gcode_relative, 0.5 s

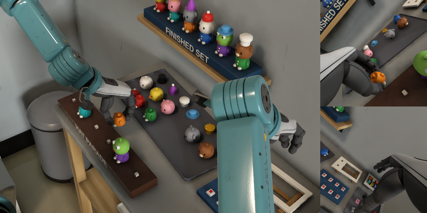R 570 -274 250, 0 0 -100, 100 0 0, 96, tips 15 -12 123, 21 106 124, 4 106 125. L 501 143 69, 1 0 -100, -100 5 -1, 26, tips 14 -24 124, 24 -65 126, 7 -66 125. Base. Camera 120 -591 832, 43 61 -66, 82 -57 0

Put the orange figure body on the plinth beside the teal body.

T2 G91 G1 X-44.0 Y33.0 Z11.3 A0.0 B0.2 C2.6 S11.4
